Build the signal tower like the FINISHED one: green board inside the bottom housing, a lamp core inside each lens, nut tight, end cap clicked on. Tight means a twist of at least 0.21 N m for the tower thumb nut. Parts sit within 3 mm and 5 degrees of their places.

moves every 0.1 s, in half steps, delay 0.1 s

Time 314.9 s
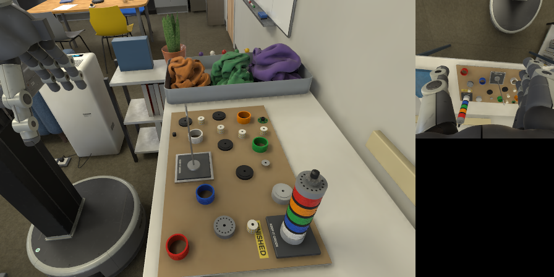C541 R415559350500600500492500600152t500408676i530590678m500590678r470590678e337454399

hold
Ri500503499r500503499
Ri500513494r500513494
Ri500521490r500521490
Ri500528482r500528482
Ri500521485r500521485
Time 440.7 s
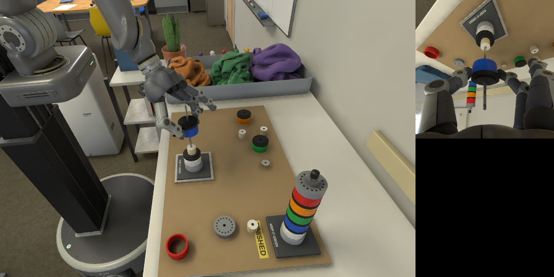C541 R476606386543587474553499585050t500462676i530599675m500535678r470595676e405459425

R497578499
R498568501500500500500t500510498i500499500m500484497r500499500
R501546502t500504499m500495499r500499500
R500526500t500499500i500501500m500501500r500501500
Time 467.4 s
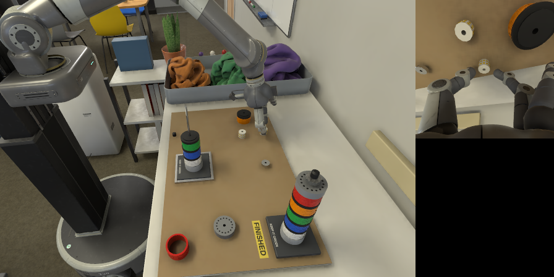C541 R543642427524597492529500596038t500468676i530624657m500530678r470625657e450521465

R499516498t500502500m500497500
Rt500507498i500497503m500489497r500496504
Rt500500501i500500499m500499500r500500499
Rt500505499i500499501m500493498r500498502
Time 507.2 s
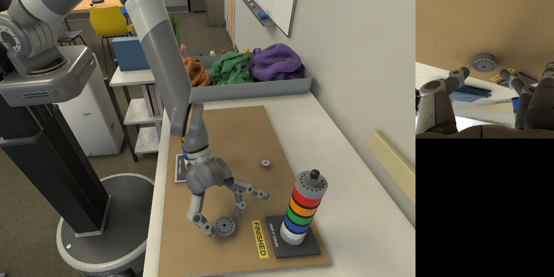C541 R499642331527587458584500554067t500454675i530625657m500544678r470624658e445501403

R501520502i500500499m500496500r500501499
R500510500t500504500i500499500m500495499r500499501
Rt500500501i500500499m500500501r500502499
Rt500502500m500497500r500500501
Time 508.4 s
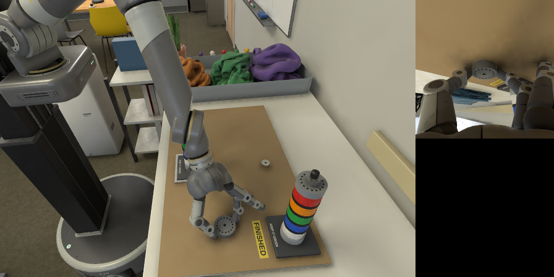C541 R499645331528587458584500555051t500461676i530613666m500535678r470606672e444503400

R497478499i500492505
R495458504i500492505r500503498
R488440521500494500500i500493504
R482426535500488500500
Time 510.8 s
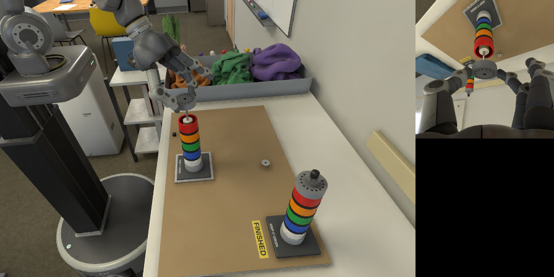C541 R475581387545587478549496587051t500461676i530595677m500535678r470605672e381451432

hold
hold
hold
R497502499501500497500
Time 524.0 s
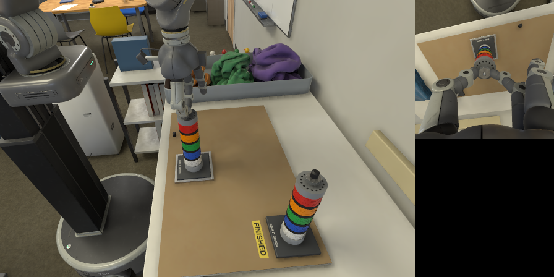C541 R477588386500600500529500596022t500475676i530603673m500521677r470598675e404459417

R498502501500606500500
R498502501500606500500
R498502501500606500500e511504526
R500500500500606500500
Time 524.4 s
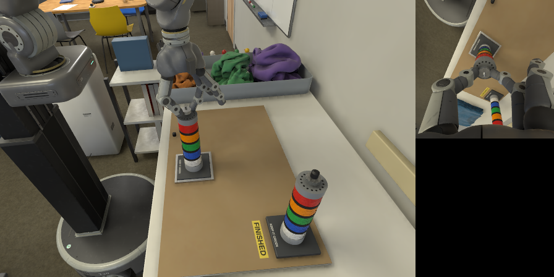C541 R477588386500600500594500535022t500476676i530603673m500521677r470598675e406460423

R498500501500606500500
R498500501500604500500
R498500501500604500500
R498502501500606500500
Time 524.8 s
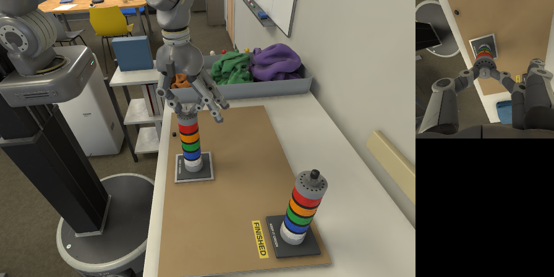C541 R477588386500600500590500456022t500476675i530603673m500521678r470598675e408461427

R498502501502606499500
R498500501502604499500
R499500503500604500500
R499500503500606500500e518510536
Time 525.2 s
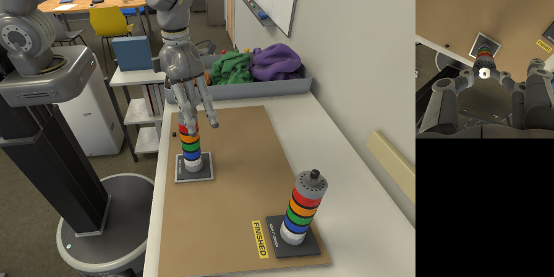C541 R477588386500600500539500408022t500476676i530603673m500521678r470598675e410462431

R499500503500606500500
R499500503500604500500
R499500503500604500500
R501500502500604500500
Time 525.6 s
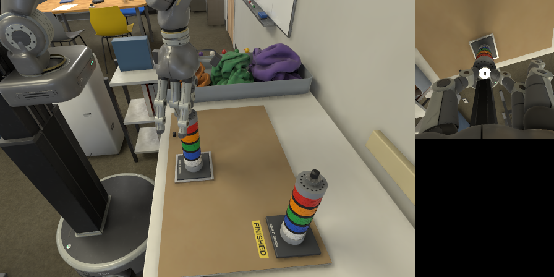C541 R476588386500600500460500409022t500476676i530603673m500521678r470598675e414464439

R501500502500604500500
R501500502500606500500
R501500502500604500500
R501500502500604500500
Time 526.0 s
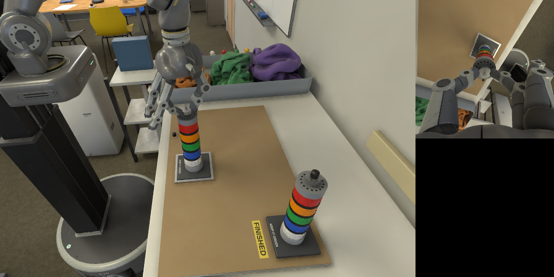C541 R476588386500600500403500476022t500476676i530603673m500521678r470598675e420470451

R501500502502604499500
R501500502500604500500
R500500500500604500500
R501500502500602500500t500505499i500504497m500491497r500499500
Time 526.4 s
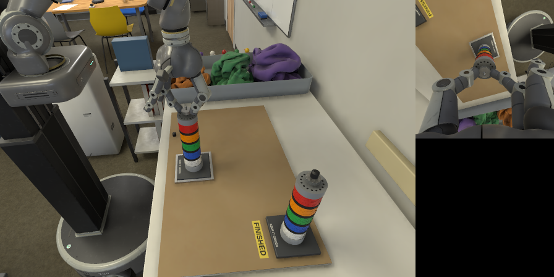C541 R476588386500600500411500545022t500476676i530603673m500521678r470598675e425477459

R501500502500574500500t500502500i500502499m500497499
R500500500500536500500t500499500i500501500m500501500r500501500
R500500500500476500500t500498500m500502500r500501500
R497502499500420500500t500497499m500504500
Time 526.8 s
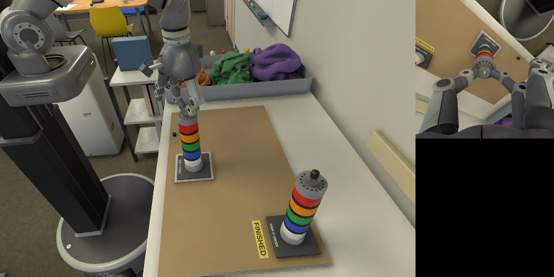C541 R477588386500600500433500574024t500474676i530603673m500522678r470599675e429484465

R497500499500396500500t500497499i500499500m500504500
R499498498500394500500i500502499r500503498
R500498500500394500500i500504498m500502500r500506497
R500500500500392500500t500499500i500513491r500514491
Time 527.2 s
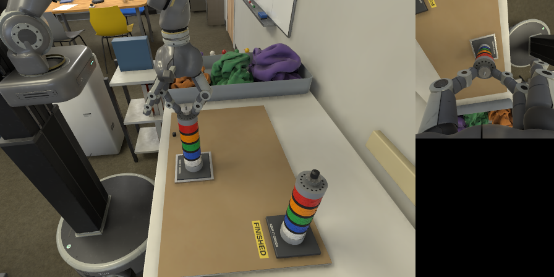C541 R476589386500600500400500502031t500472675i530605672m500525678r470601674e422473454

R500500500500394500500i500510493m500501500r500518488
R500500500500394500500i500515489m500501500r500516488
R500500500500394500500r500513490
R499498498500394500500r500508493
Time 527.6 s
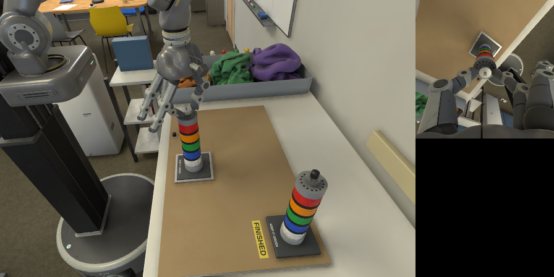C541 R477589386500600500425500434032t500471675i530615665m500526678r470618663e418468446

R500498500499394498500i500508493
R500500500500394500500i500505496
R498500501500394500500i500505496r500502499
R500500500500396500500
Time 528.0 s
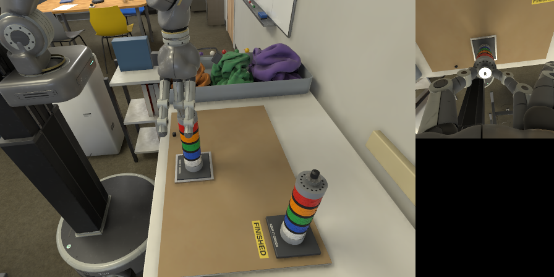C541 R477589386500600500508500400032t500471675i530623659m500527678r470624657e412463435

R500500500500396500500
R500500500500394500500i500502498
R500500500500394500500
R500500500500394500500
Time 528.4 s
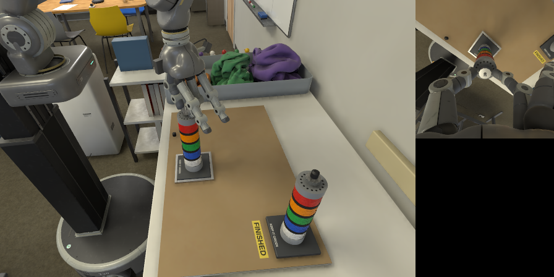C541 R477589386500600500578500438032t500471675i530623659m500527678r470625657e409461428

R499500498500394500500
R497500499501394502500
R500498500501396502500
R500498500500398500500
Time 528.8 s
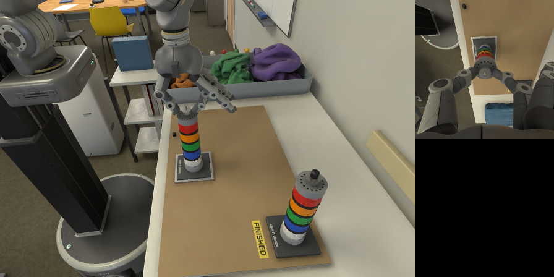C541 R476588386500600500599500515032t500471675i530623659m500527678r470625657e407460423

R500500500500400500500
R500502500500400500500
R500500500500398500500
R500500500500398500500
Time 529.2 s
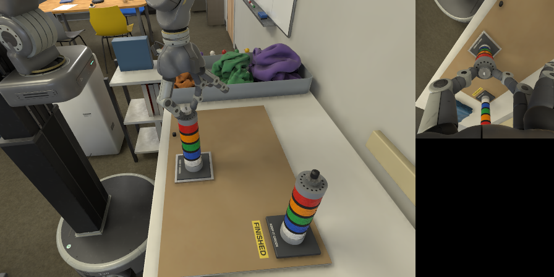C541 R477588386500600500559500581032t500471675i530623659m500527678r470625657e405460419

R500500500500400500500
R500500500500400500500e495500491
R500500500500400500500t500504500i500502498m500495500
R500500500500398500500
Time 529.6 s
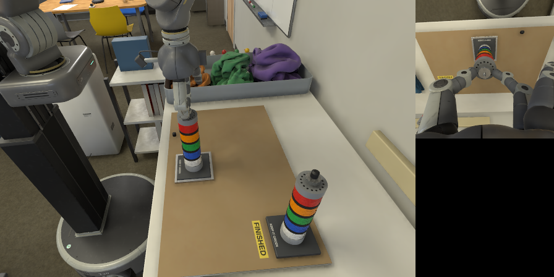C541 R476589386500600500485500599031t500472675i530623659m500526678r470625657e404460416

R499500498500418500500
R500500500500460500500t500498500m500495500
Rt500499500m500499500
Rt500502500i500501499m500495499r500498502
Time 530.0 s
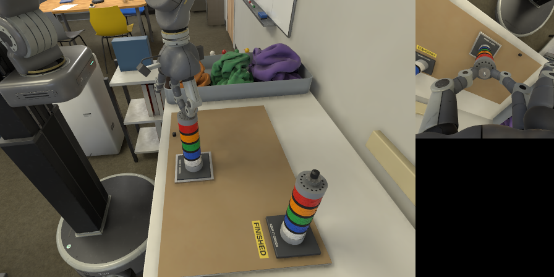C541 R476588386500600500449500586025t500473675i530622659m500522678r470625657e403460414

Rt500506499i500498502m500492497r500494505
R499500498500520500500t500508498i500493505m500489496r500493506
R500500500500560500500i500491507r500492506
R500500500500592500500t500507498i500491506m500489496r500492506
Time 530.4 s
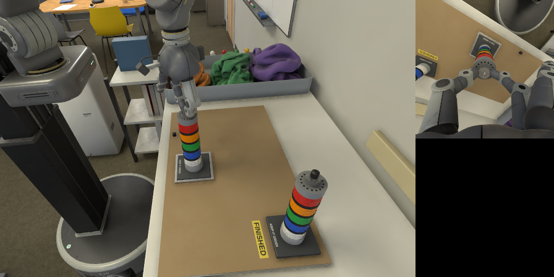C541 R476589386500600500468500595022t500475675i530614666m500520678r470618662e403460415

R500500500500602500500i500496503r500492506
R500498500500604500500i500499501r500492505
R500498500500606500500i500501499r500492505
R500500500500606500500r500492505
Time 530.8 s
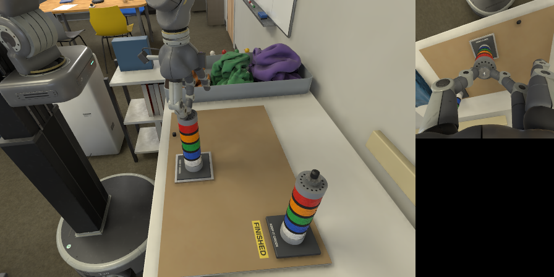C541 R477589386500600500537500593022t500475675i530608670m500520678r470610668e404460418

R498500501500604500500r500492505
R498498501500604500500i500497502r500492505
R498498501500604500500i500495503r500493503
R498500501500604500500
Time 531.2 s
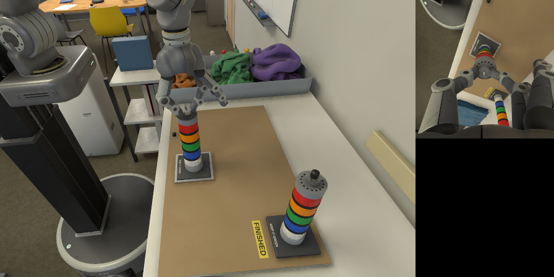C541 R477589386500600500593500537022t500476675i530607671m500520678r470601674e406460421

R498498501500606500500
R498498501500606500500i500498501r500497501e509504527
R498500501500604500500
R499498503500604500500
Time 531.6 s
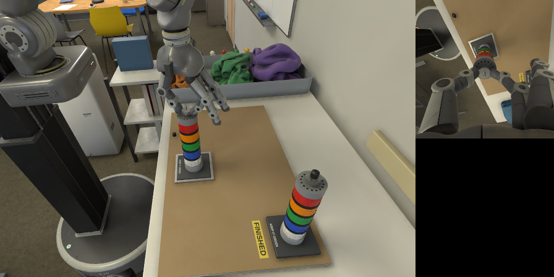C541 R477589386500600500586500448021t500476675i530602673m500521678r470596675e409461428

R499498503500604500500i500498501
R499498503500606500500
R499498503499606498500
R499500503499604498500
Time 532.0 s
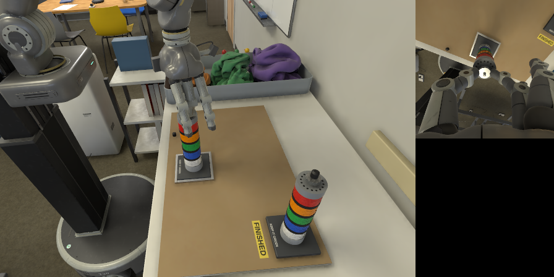C541 R477589386500600500521500402022t500476675i530601674m500521678r470595676e411462433

R499498503502604499500i500498501m500488496e518512536
R501498502502604499500
R501498502500604500500
R499498503500606500500
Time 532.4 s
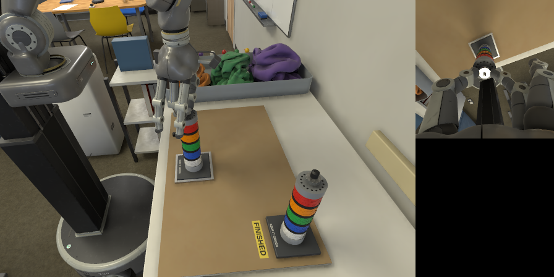C541 R476589386500600500452500412022t500476675i530600675m500521678r470595676e414464439

R501498502500606500500
R501498502500604500500
R501498502500604500500
R501498502500604500500
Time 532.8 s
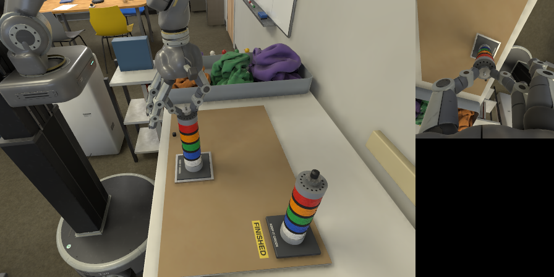C541 R476589386500600500403500475022t500476675i530599675m500521678r470595676e419469449

R501498502500604500500
R501498502500604500500
R501498502500604500500
R501498502500592500500t500504499m500493498
